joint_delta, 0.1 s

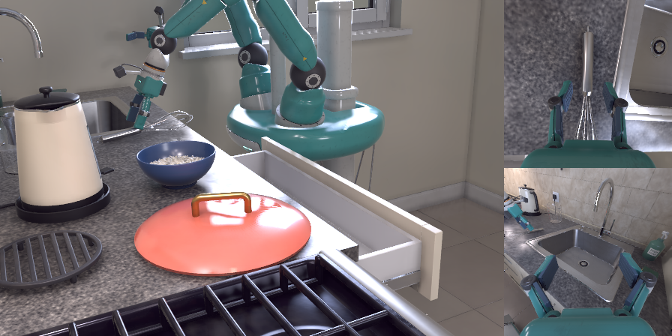R joints 57 5 120 79 80 27, 426 -389 1116, 84 54 -7, 55 -81 20, 96. L joints -11 30 103 -37 30 44, 581 136 958, 42 -9 -90, 10 -99 14, 51. Torso joints 522. Camera 903 1650 1339, -38 -86 -33, -91 42 -5

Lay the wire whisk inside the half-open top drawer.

R501499500500501500500 L508528495474478524500
